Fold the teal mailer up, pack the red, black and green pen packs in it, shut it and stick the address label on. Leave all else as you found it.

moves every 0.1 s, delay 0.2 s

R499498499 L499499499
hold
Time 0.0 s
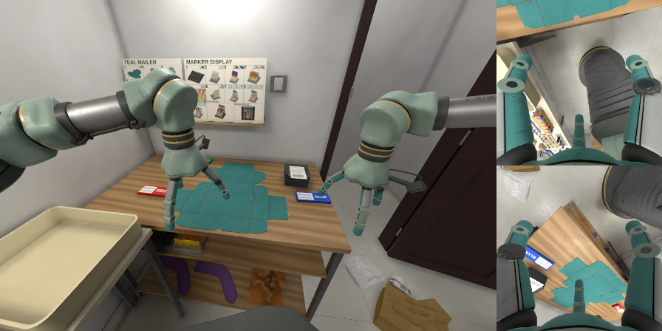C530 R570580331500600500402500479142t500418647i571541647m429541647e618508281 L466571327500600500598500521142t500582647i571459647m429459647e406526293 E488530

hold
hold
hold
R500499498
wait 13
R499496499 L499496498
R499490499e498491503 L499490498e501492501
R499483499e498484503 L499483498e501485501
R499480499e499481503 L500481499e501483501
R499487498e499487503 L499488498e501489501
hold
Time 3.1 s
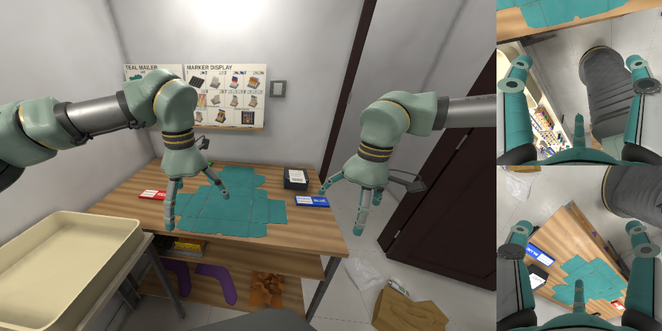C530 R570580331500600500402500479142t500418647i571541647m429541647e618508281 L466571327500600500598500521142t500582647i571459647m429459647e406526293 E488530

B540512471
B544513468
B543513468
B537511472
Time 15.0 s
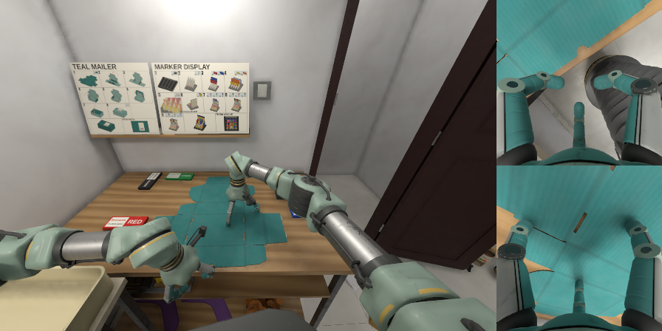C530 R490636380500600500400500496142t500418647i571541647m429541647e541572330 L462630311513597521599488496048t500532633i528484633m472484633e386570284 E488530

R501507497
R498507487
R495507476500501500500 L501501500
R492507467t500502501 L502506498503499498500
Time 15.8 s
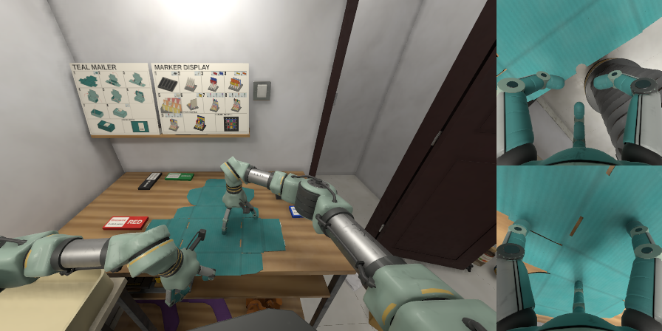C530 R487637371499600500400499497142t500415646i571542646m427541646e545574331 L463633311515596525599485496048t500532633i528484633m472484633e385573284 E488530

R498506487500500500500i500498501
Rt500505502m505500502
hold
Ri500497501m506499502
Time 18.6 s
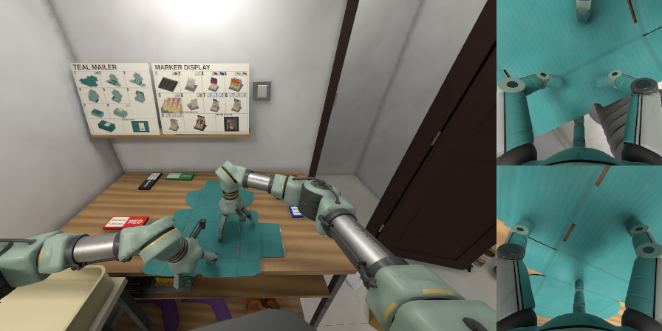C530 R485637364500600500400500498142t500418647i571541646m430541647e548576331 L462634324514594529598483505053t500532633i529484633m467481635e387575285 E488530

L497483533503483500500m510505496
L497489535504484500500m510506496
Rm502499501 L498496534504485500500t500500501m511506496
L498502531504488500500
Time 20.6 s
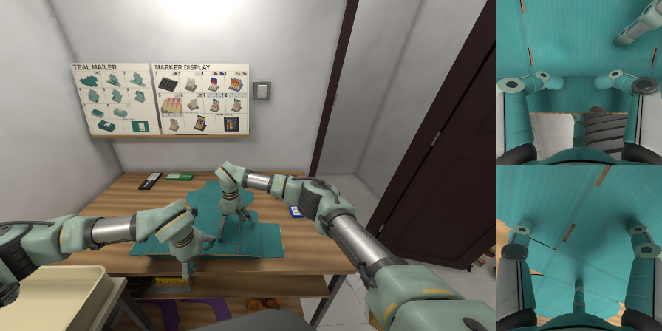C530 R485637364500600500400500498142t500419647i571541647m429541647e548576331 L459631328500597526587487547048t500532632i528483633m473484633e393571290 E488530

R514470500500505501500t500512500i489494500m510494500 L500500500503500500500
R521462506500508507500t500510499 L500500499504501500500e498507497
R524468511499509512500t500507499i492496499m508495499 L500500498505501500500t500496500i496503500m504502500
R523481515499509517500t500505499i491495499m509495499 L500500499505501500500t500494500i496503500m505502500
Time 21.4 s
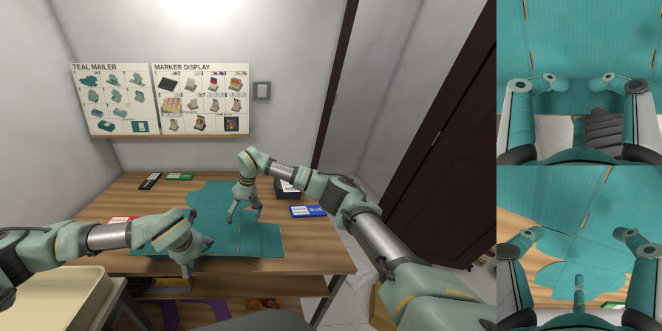C530 R495624369481598500402482512110t500435646i554531646m446531647e564574331 L458631328501594533588483545031t500523632i521488633m480488633e391573288 E488530

R517495517500507519500t500508500i489494499m510494500 L499500499505501500500t500497500i495502500m504503500
R517495517500507519500t500508500i496498500m504497500 L499501499505501500500t500497500i496502500m505502500
R517495517500507519500t500508500i496498499m504498500 L499501499505501500500t500496500i496503500m505502500
R517495517500507519500t500508500i498499499m504498498 L499501499505501500500t500496500i496503500m505502500
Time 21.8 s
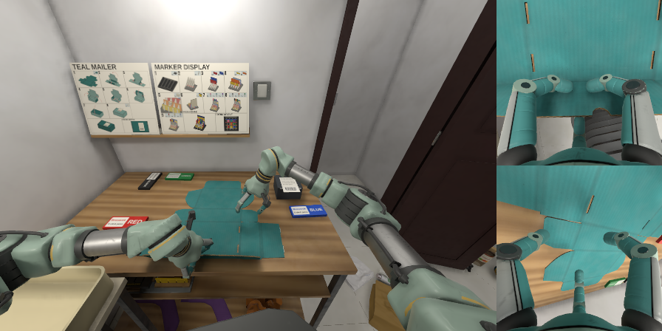C530 R500622375458591502411459521086t500444647i541524646m457525647e576581327 L458632328501592539588480543022t500520632i516491633m484491633e390574287 E488530

R517495516500507519500t500501500i497498500m501499500 L499500499505501500500t500496500i496503500m504503500
R517497515500508520500t500510499i485491496m515491497 L499500499505501499500t500496500i495502500m504503500e497500497
R517499515500508520500t500503500i499500500m501500500 L499501499504501499500t500496500i495502500m505503500e496495498
R517505514499508519500t500505499i502501500 L499500499503500500500t500495500i495502500m502501500
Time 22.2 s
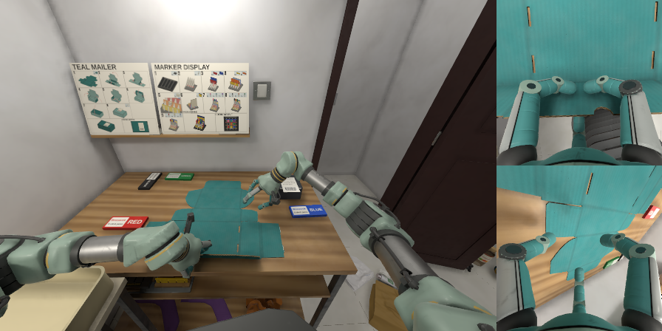C530 R506620382438578507427439529074t500452647i538522645m462522646e583589322 L458633328502589545589478540012t500516633i511494633m489493633e389576286 E488530

R518509513498508518500 Lt500495500i500500499m500500499
R518516511497508518500 Lt500495500
R517518509497507517500 Lt500495499i501499499
R511513505498505512500 Lt500494499
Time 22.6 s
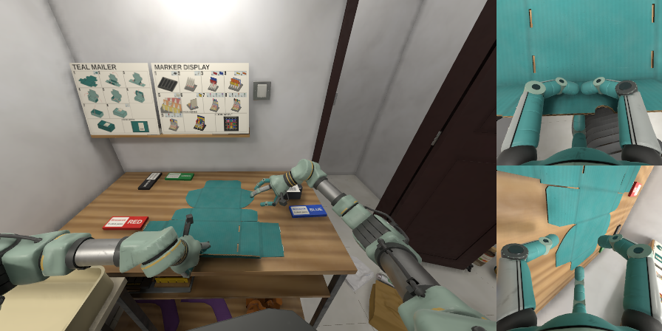C530 R512621388421560513447423537068t500457646i536521645m464521646e587597317 L457633328502587549589476539005t500511633i508496634m490495634e388574286 E488530

Lt500494496i492504495m509505494
Lt500489490i484509487m517510486
Lt500485486i479512480m522513479
hold
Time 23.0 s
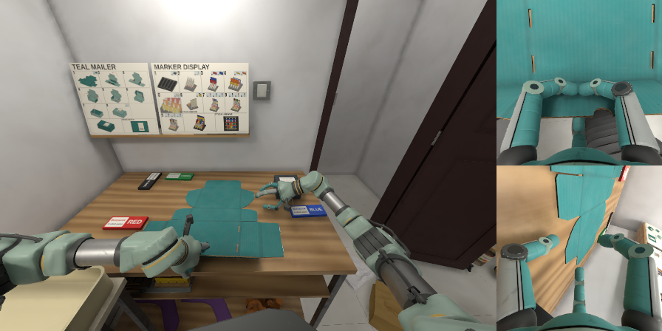C530 R516626391413547517463417542069t500457646i537521645m463522646e587603313 L457633328502587549589476539003t500507633i508495632m490493633e388574285 E488530

R500499498
Lt500486487
hold
R499498498
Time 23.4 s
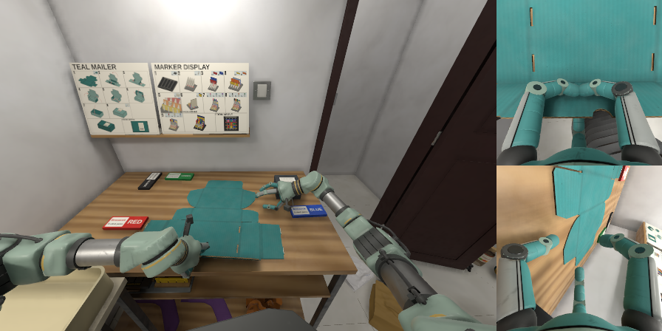C530 R516626391413547517463417542069t500457646i537521645m463522646e587603313 L457633328502587549589476539001t500506632i506497631m490493632e388574285 E488530

hold
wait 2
L500484497495500500500
L499468494490500500500
L499457492487500501500
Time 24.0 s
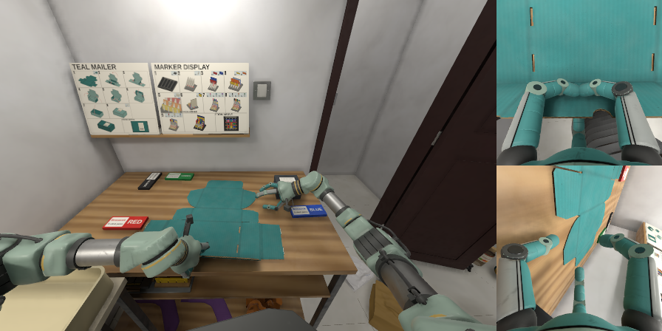C530 R516626391413547517463417542069t500457646i537521645m463522646e587603313 L457633328502588548589476539001t500506632i506497631m490493632e388574285 E488530

R497499498 L499457490487500501500
R486500496500497501500 L499457490486499501500
R472501493500494501500e477502508 L499459491487499500500
R463500493500492501500e471500511 L499472494491500500500
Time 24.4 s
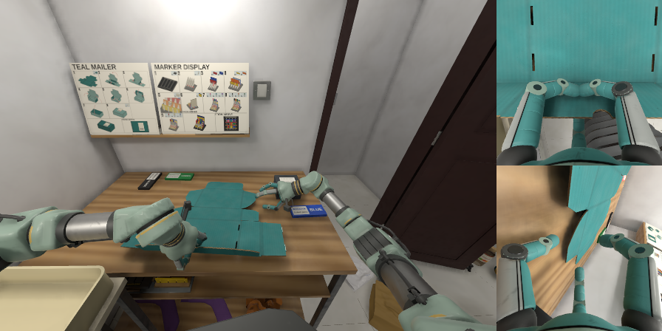C530 R516626391413547517463417542069t500457646i537521645m463522646e587604313 L457618325501594534589483543001t500506632i506497631m490493632e388563287 E488530

R461500494500493501500e469500511 L499487496496500500500
R461500496501494501500
R461500496501495500500
R461499498500496500500
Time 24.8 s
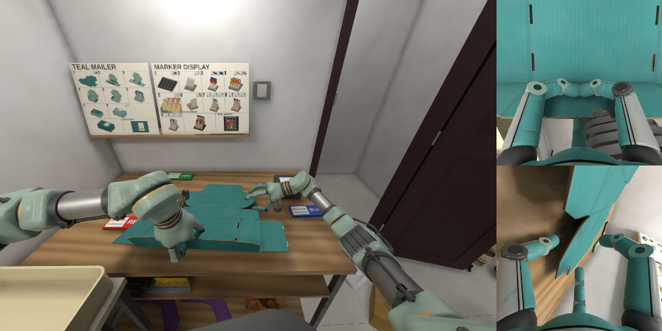C530 R503627389411546509461417539069t500457646i537521645m463522646e579604316 L457610323501597524589488545001t500506632i506497631m490493632e389555288 E488530

R464497498501496500500 L500501499
R475498496506495499500 L500514500503500500500
R488497493511495498500 L500528500506500500500
R497497491515494498500 L500538500507500500500
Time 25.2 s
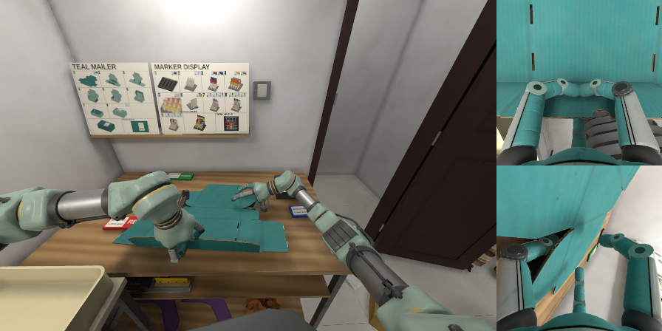C530 R489627388411545504459416535069t500457646i537521645m463522646e568603320 L457610323501597524589488545001t500506632i506497631m490493632e389555288 E488530

R500498491516494498500 L500540500508500500500
R500497491516493498500 L500540500508500500500
R499498491515494499500 L500537500508500500500t500489491i486508486m517511485
R499497493510496499500 L500525499t500496497i495503496m507504496
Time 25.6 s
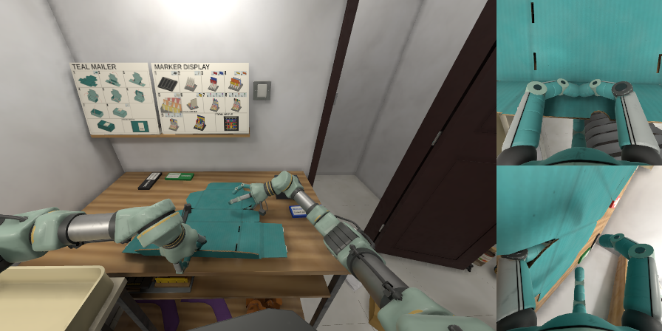C530 R487627386412547506455412516069t500457646i537521645m463522646e569604319 L457624324501594533588484544000t500506632i506497631m490493632e389564287 E488530

L500511499503500500500t500501500i501500500m499500500
L500501499501500500500t500502500i502499500m498499500
Lt500504500i503498500m497498500
Lt500504500i504498500m496498500
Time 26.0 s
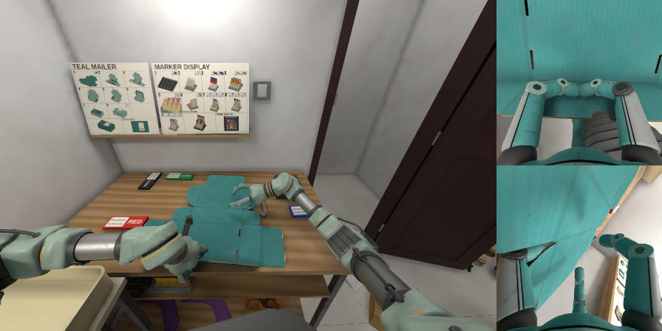C530 R487627384412547507453412504069t500457646i537521645m463522646e571606317 L457633324501592539588481543002t500507632i507497631m490493633e388571286 E488530

Lt500513500i510494501m490494500
Rt500500499 Lt500520501i517490501m484491502
Lt500522505i523486509m478488511
Lt500523512i524486514m480489512
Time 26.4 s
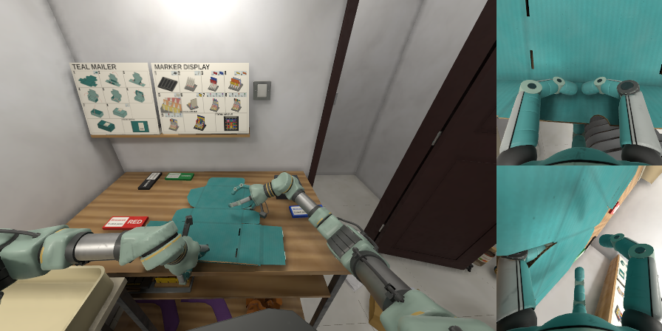C530 R487627384412547507453412504069t500457646i537521645m463522646e571606317 L457633324501592539588481543018t500516632i513493632m483489633e388572286 E488530

Lt500526513i521487512m479489510
Rt500501500 Lt500529509i525485507m476487505
Lt500529503i526485502m473485502
Lt500529501i527485501m475486501
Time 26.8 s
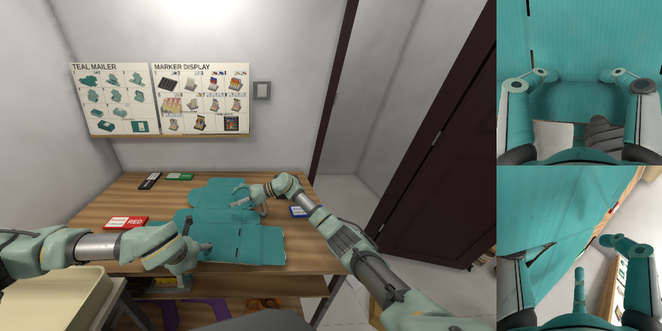C530 R487627384412547507453412504070t500457645i537521645m463522646e571606317 L457633324501592539588481543077t500547645i540477645m459476645e388571286 E488530

Rt500501501 Lt500519501i519489500m483490500
Lt500510500
Lt500505499
Lt500503499
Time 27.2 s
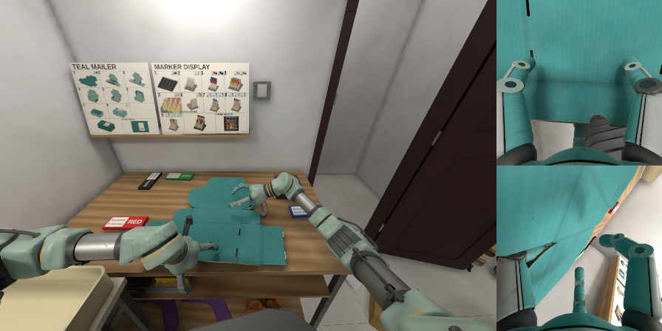C530 R487627384412547507453412504069t500457645i537521645m463522646e571606317 L457633324501592539588481543142t500579648i569460647m430460647e388571286 E488530

hold
hold
L500499500499500500500
L500499505494500500500
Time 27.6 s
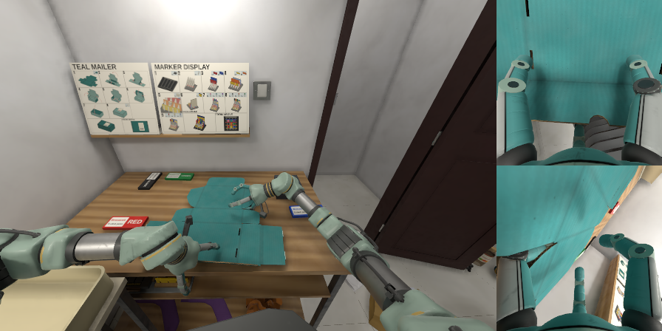C530 R487627384412547507453412504069t500458646i537521645m463522646e571606317 L457633324501592539588481543142t500582647i571459647m429459647e388571286 E488530

L500499511488500501500
L500499514483500501500
Rt500500499 L501499515482500501500
L501499515482500500500
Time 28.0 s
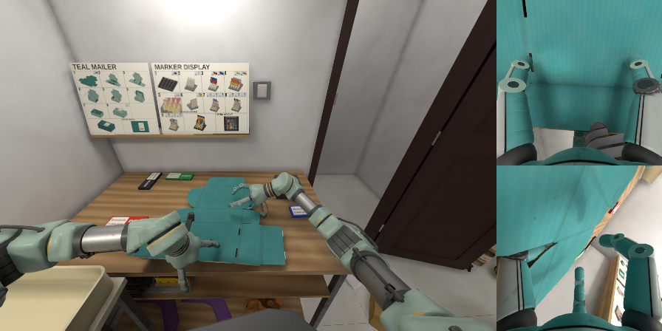C530 R487627384412547507453412504069t500458646i537521645m463522646e571606318 L457633327500596529589486544142t500582647i571459647m429459647e389571287 E488530

L500499514482500500500
L500499514482500501500
L500500514484500501500
L500508509489500500500
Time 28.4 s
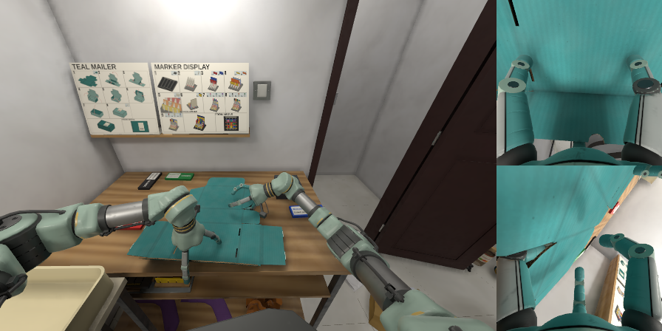C530 R487627384412547507453412504069t500457645i537521645m463522646e571606317 L457633332500600505589497546142t500582647i571459647m429459647e395568292 E488530

L500515503
Rt500500501 L499514499
L499511498t500499500
Rt500503500 Lm501501500
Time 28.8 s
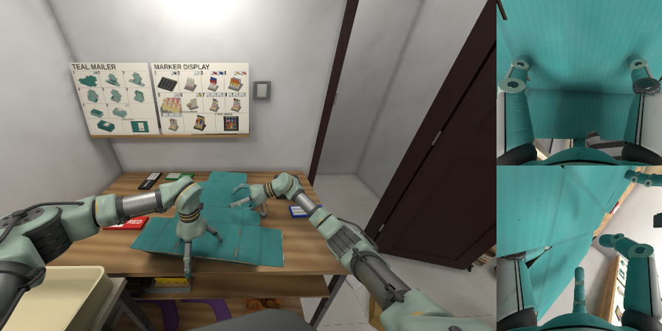C530 R487627384412547507453412504070t500455645i537521645m463522646e571606317 L457636335500600493589503546142t500582647i571458647m429459647e401567296 E488530

Li499501500m501501500
Rt500505500
Rt500505500 L499508498i499502500
Rt500506499 L503508495498497501500
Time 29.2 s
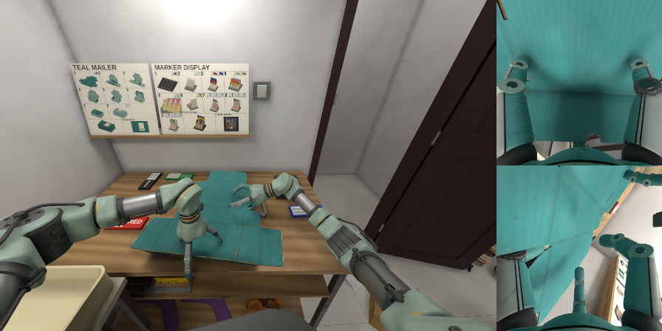C530 R487627384412547507453412504071t500454646i537521645m463522646e571606318 L457636335500600494589502546142t500582646i572458646m428458646e401568297 E488530

Rt500506499 L507508492498494501500i499503501
Rt500506499 L511508490498491501500m502502501
L514507489497491501500i496502502
L516507488497491502500i494502503m501501501
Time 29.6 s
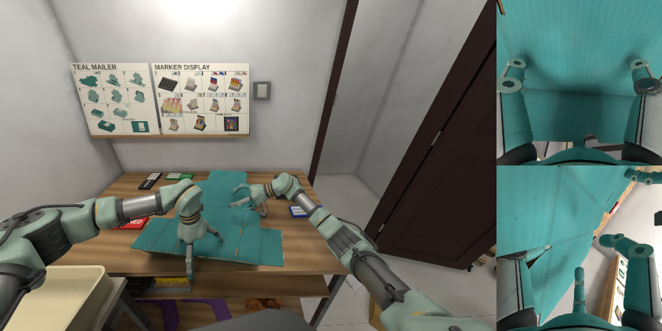C530 R487627384412547507453412504070t500456645i537521645m463522646e571606318 L458636335501600495586501551142t500581646i574459645m428459646e401569296 E488530

Rt500505499 L514507488497492502500i492502504
L510506490497495502500i491503504m499499500
Lt500499501i490503505
Rt500505500 Li489503505
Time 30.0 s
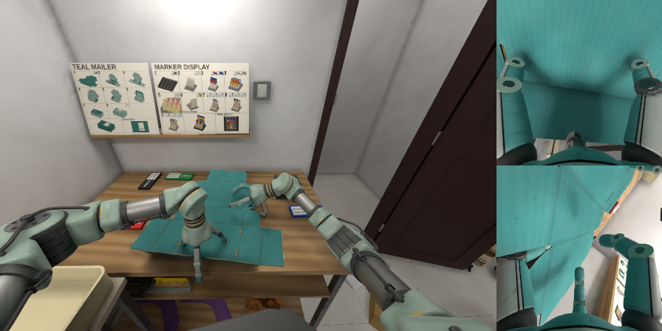C530 R487627384412547507453412504069t500457645i537521645m463522646e571606317 L463636332502600496580501560142t500583646i576458644m430460647e403570297 E488530

Li489503505
L501507495i488503504
R500498498501499500500 Lt500498501i487503504
R502496495507497499500 L499508496i487504504
R506493491514495498500 L497509497i487504504
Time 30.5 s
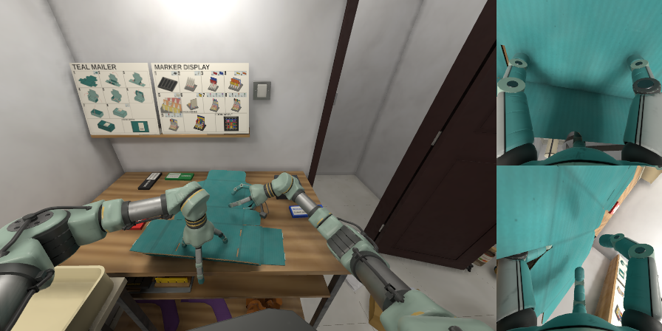C530 R487627384412547507453412504069t500458645i537521645m463522646e571606317 L464636332501600496579502561142t500583646i574458646m429459647e403571297 E488530

R508491489519494498500t500503500 L497509497
R509491488520493497500 Li487504505
R507491487520492497500t500502499 L498509497t500496502
R504491486519492497500 Li487504505
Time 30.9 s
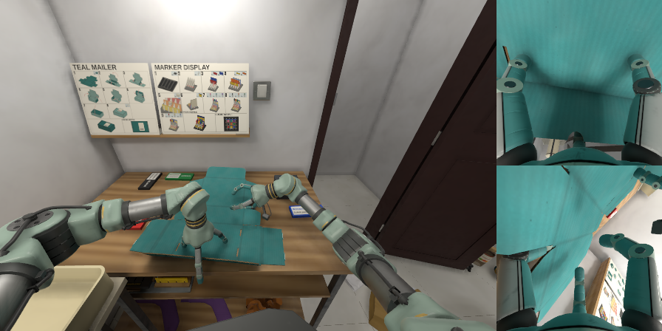C530 R489625382412546510453413485068t500459646i537521645m463522646e575607316 L463636332501600496580502560142t500584646i572458646m429459647e403570297 E488530

R502490485519491498500 L498509497
R501490484519491498500t500503499 Lt500495502
R500490484519491498500 Li487505504
R500492484519492497500
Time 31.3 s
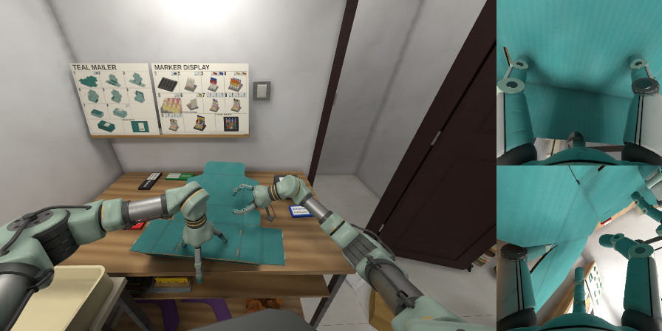C530 R490622377412546512454422458069t500457645i537521645m463522646e581609313 L463636332500600496580502560142t500584646i571458646m429459647e403570297 E488530

R500494484520493496500 Lt500495501i488506504
R500496484520494496500 Lt500494501
R499497484520494496500
R499498484520494496500 Li487507505
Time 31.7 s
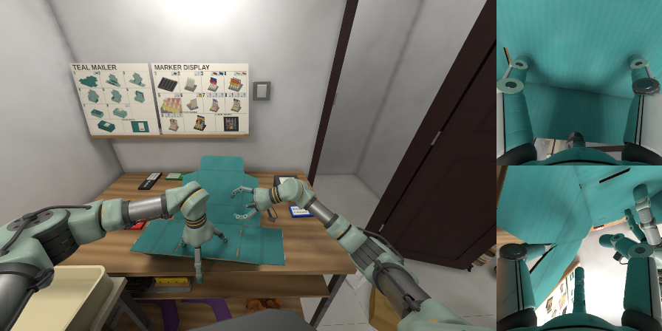C530 R490620371412546515457437435070t500456645i537521645m463522646e585609311 L463636332500600496580502560142t500583646i571458646m429459647e403570297 E488530

R499500484520493495500t500505499 Lt500493503
R499501485519494494500e507504493
R499503486519494493500 Li487508505
R499505486518494492500 Lt500492503
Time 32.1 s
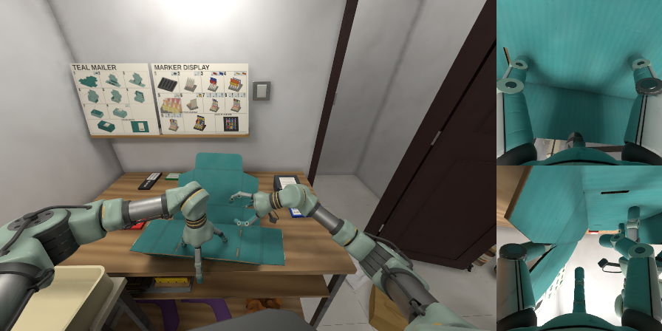C530 R490620366413546519460459418070t500457645i537521645m463522646e590611308 L463636332500600496580502560142t500583646i571458646m429459647e403570298 E488530

R499507487518494491500
R498508487518495490500 Li487509505
R498509487518495490500
R498509486518495490500 Lt500491503
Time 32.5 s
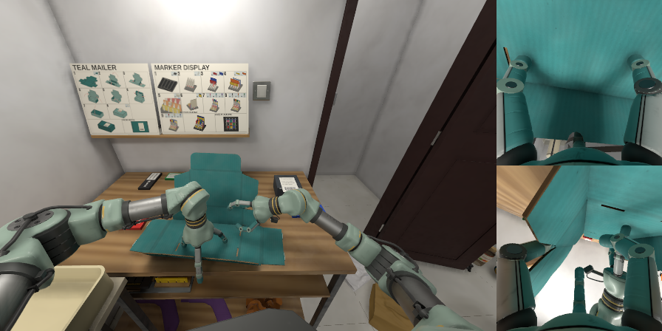C530 R490622362416549525464484408069t500457645i537521645m463522646e593611306 L463636332500600496580502560142t500583646i571458646m429459647e403570298 E488530

R498509487518495490500t500505500
R498509487517495491500 Li487510506
R498511491511496494500 Lt500491504
R499515494 Lt500490504
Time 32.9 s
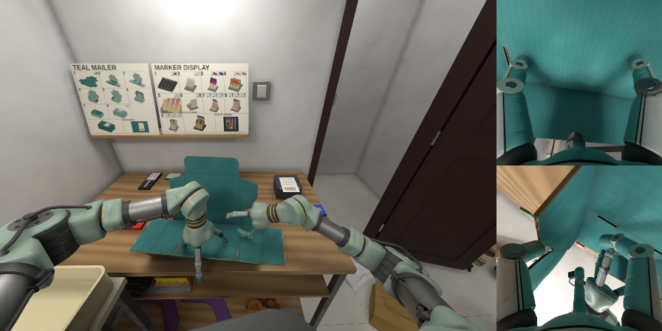C530 R490625358421552532470511405069t500457645i537521645m463522646e595611304 L463636332500600496580502560142t500583646i571458646m429459647e403570298 E488530

R499517497t500505499 Li486510505
R499516498 L497506497496500500500
R499514498 L494487499496505500500i486510505
Ri506502501 L490464502496510500500t500490503
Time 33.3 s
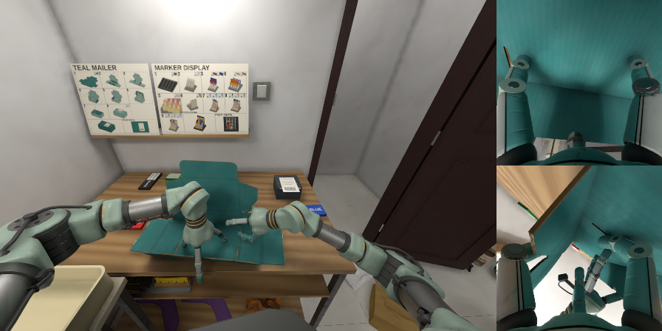C530 R490628357422552533473520406066t500458645i533520645m463522646e596612303 L463636333500600496580502560142t500583647i571458647m429459647e403570298 E488530

Ri511502501 L486445507497513499500t500495501i494505502
Rt500504499i514503502 L485441508498511498500t500501498i503497497m504502500e493463497
Ri516503502 L484457507497501495500t500496497i500499495m511506500e490479494
Ri518503502 L484476506495490492500t500494498i500499496
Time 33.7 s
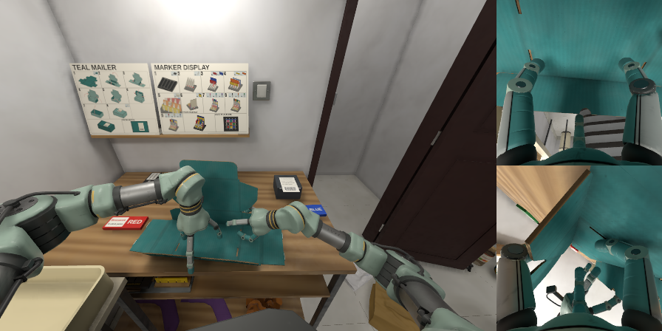C530 R491629356422553533473519406063t500458645i527520644m463522646e596612303 L459623334500600493587504550132t500573649i559468651m429459647e402561298 E488530

Ri519504502 L484491506494483491500t500491498i496502497m509505499
Rt500504500i521504502 L485497506494481491500t500492499i492504499m509505499
Ri522504502 L485499505494480491500t500493500i491505500m510506500
Rt500503500i524505501 L485500505494480492500t500494500i490506500m511506500
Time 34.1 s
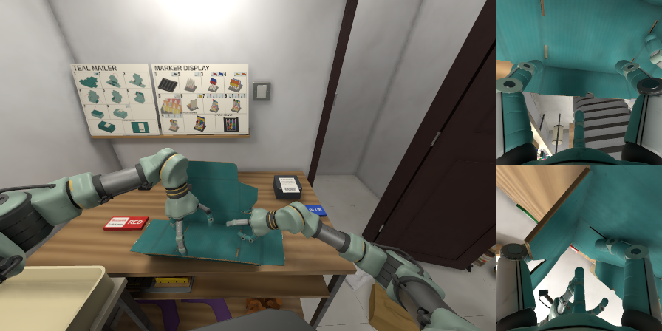C530 R491630356422554533473519406064t500458645i528520645m463522646e596612303 L454614336511599488580499560118t500566647i557467647m441466647e398558295 E488530

Rt500503499i525505500 L486499505494481492500t500494500i490506500m511506500
Ri526505500 L486499505495481491500t500494500i490505500m511506500
Ri526505500 L486499505495481491500t500493500i490506498m511506499
Ri527506499 L486500505494481491500t500493500i490506494m510506495
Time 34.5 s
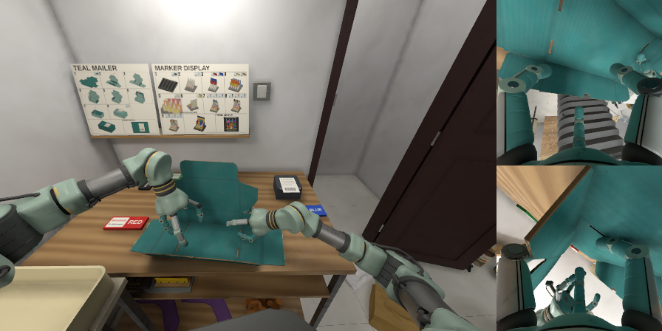C530 R491629356422554533473519406065t500458645i531520645m463522646e596612303 L449614338525595484562496578094t500558647i546474647m453473646e393562292 E488530

Ri528506499 L486500505494481492500t500492500i490506491m510506492
Ri528507499 L486500504494481492500t500492500i490506488m511507488
Ri529507499 L487499504495481491500t500488495i496502494m504503494
Ri529507498 L487499504495480491500t500488491i496502494m504502494
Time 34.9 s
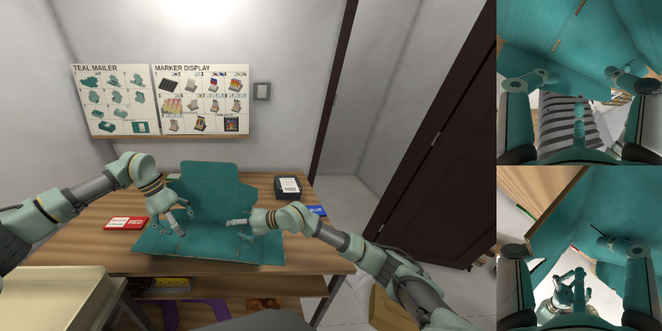C530 R490629357422554533473518406066t500458645i532520645m463522646e596612303 L444614341540591486540497591068t500550647i533481640m467480641e388567288 E488530

Ri530507498 L487499505494480491500t500489489
L486499505494481492500t500491493i496502498m503502498
Ri530508498 L487500504494481491500t500490499i490506495m511506494
Rt500503500i530508498 L487499505495481491500t500501500i501500500m500500499
